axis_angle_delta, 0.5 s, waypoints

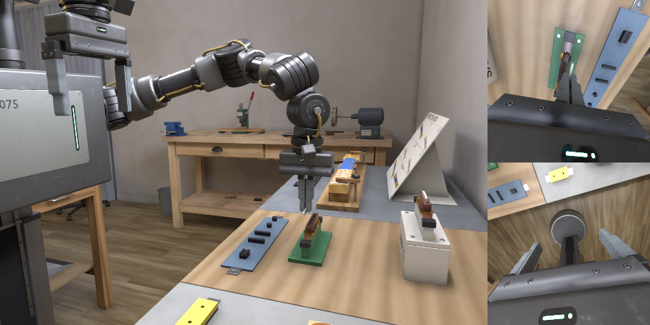R 376 -91 334, 0 0 -100, 0 -100 0, 110. L 628 228 103, -1 -1 -100, -100 -1 1, 2. Base. Camera 779 -487 339, -38 91 -19, 92 38 -3

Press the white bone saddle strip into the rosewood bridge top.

right position: 0.0 0.0 0.0
left position: 1.2 1.1 -1.1; rotation: 0.82 -0.56 -0.09 0.4; gripper: 0.0
base: 0.0 0.0 0.0
